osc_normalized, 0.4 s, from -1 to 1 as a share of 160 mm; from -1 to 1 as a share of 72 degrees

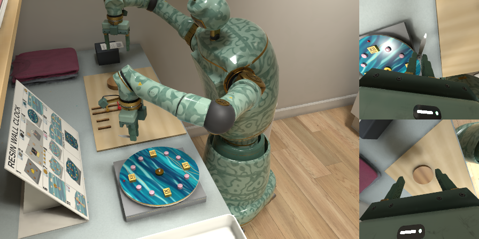R 502 -321 163, 1 0 -100, -92 40 -1, 80. L 551 252 110, -1 0 -100, -48 -88 0, 14. Base. Camera 676 1110 820, -25 -76 -60, -95 31 1

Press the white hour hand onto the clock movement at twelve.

[0.000, 0.000, 0.000, 0.000, 0.000, 0.000, -0.45, -0.168, 0.483, -0.002, -0.001, -0.001, 0.222, 1.00, 0.000, 0.000, 0.000]
